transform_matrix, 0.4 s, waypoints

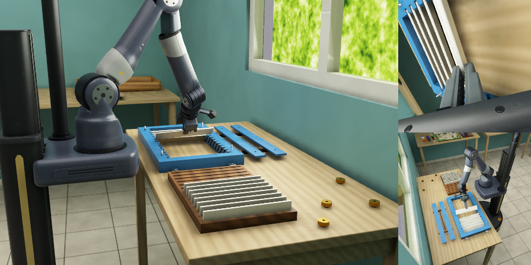R 396 238 56, 5 71 -71, -1 -71 -71, 5. Base. Camera 4 -1312 448, 27 93 -24, 96 -28 0
matrix: 0.999 -0.005 0.050 0.396 -0.039 -0.707 0.706 0.238 0.032 -0.707 -0.707 0.056; gripper: 0.005
base: 0.000 0.000 0.000

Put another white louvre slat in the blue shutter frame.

matrix: 0.999 -0.005 0.050 0.394 -0.039 -0.707 0.706 0.247 0.032 -0.707 -0.707 0.045; gripper: 0.000
base: 0.000 0.000 -0.001
